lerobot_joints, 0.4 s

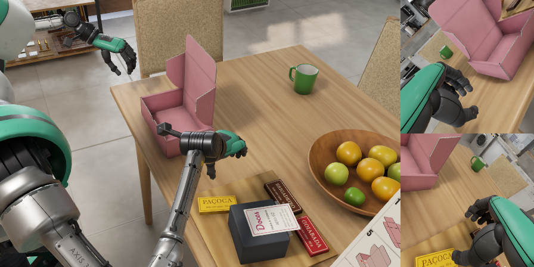R joints 23 66 -13 127 57 -60 18, 498 -231 895, 16 7 -99, 90 40 17, 66, tips 15 7 124, 21 87 125, 4 88 125, -13 88 122, -28 90 109. L joints 10 73 -4 105 108 -45 -46, 516 315 867, 22 -22 -95, -66 68 -31, 26, tips 15 -26 124, 21 -67 125, 4 -68 126, -13 -68 122, -27 -70 109. Torso joints 199. Base. Camera 32 -754 1591, 46 60 -65, 81 -59 3
{"right_j1.pos": 23.1, "right_j2.pos": 65.7, "right_j3.pos": -13.2, "right_j4.pos": 127.1, "right_j5.pos": 57.2, "right_j6.pos": -59.5, "right_j7.pos": 18.1, "right_grip.pos": 69, "right_thumb_x.pos": 15.1, "right_thumb_y.pos": 6.6, "right_thumb_z.pos": 124.1, "right_index_x.pos": 20.7, "right_index_y.pos": 87.3, "right_index_z.pos": 125.4, "right_middle_x.pos": 3.6, "right_middle_y.pos": 87.5, "right_middle_z.pos": 125.2, "right_ring_x.pos": -13.0, "right_ring_y.pos": 88.0, "right_ring_z.pos": 122.0, "right_little_x.pos": -27.6, "right_little_y.pos": 89.8, "right_little_z.pos": 108.8, "left_j1.pos": 10.1, "left_j2.pos": 72.9, "left_j3.pos": -3.7, "left_j4.pos": 105.0, "left_j5.pos": 108.1, "left_j6.pos": -45.2, "left_j7.pos": -45.5, "left_grip.pos": 27, "left_thumb_x.pos": 15.1, "left_thumb_y.pos": -26.2, "left_thumb_z.pos": 124.3, "left_index_x.pos": 21.0, "left_index_y.pos": -67.5, "left_index_z.pos": 125.4, "left_middle_x.pos": 3.8, "left_middle_y.pos": -67.6, "left_middle_z.pos": 125.6, "left_ring_x.pos": -12.8, "left_ring_y.pos": -68.2, "left_ring_z.pos": 121.9, "left_little_x.pos": -27.3, "left_little_y.pos": -70.0, "left_little_z.pos": 108.8, "t1.pos": 199.1, "forward.pos": 0.0, "left.pos": 0.0, "turn_left.pos": 0.0}

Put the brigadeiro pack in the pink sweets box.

{"right_j1.pos": 23.0, "right_j2.pos": 65.8, "right_j3.pos": -13.2, "right_j4.pos": 127.2, "right_j5.pos": 57.3, "right_j6.pos": -59.5, "right_j7.pos": 18.2, "right_grip.pos": 69, "right_thumb_x.pos": 15.2, "right_thumb_y.pos": 6.6, "right_thumb_z.pos": 124.1, "right_index_x.pos": 20.6, "right_index_y.pos": 87.5, "right_index_z.pos": 125.4, "right_middle_x.pos": 3.7, "right_middle_y.pos": 87.7, "right_middle_z.pos": 125.2, "right_ring_x.pos": -13.0, "right_ring_y.pos": 88.2, "right_ring_z.pos": 122.0, "right_little_x.pos": -27.6, "right_little_y.pos": 89.5, "right_little_z.pos": 108.8, "left_j1.pos": 8.6, "left_j2.pos": 72.5, "left_j3.pos": -1.4, "left_j4.pos": 103.0, "left_j5.pos": 110.5, "left_j6.pos": -47.5, "left_j7.pos": -49.2, "left_grip.pos": 27, "left_thumb_x.pos": 15.3, "left_thumb_y.pos": -25.9, "left_thumb_z.pos": 124.5, "left_index_x.pos": 21.0, "left_index_y.pos": -66.8, "left_index_z.pos": 125.4, "left_middle_x.pos": 3.8, "left_middle_y.pos": -67.7, "left_middle_z.pos": 125.6, "left_ring_x.pos": -12.9, "left_ring_y.pos": -69.0, "left_ring_z.pos": 122.0, "left_little_x.pos": -27.5, "left_little_y.pos": -69.6, "left_little_z.pos": 108.7, "t1.pos": 199.1, "forward.pos": 8.2, "left.pos": -21.1, "turn_left.pos": 1.0}
